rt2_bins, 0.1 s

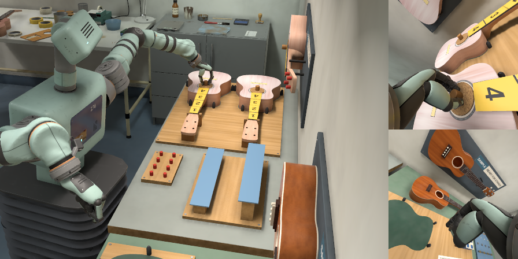R 381 -432 287, 0 0 -100, 97 -25 0, 0, tips 17 37 67, 15 39 104, 5 37 62. L 244 811 84, 0 0 -100, -74 -68 0, 14, tips 13 -25 105, 20 -51 105, 6 -52 105. Base. Camera 819 -1078 934, -28 83 -49, 95 32 2

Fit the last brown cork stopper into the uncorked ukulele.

0 128 128 128 128 128 128 255 128 128 128 128 128 128 128 128 128 128 128 128 128 128 128 206 128 129 128 128 127 128 128 127 128 128 128 128
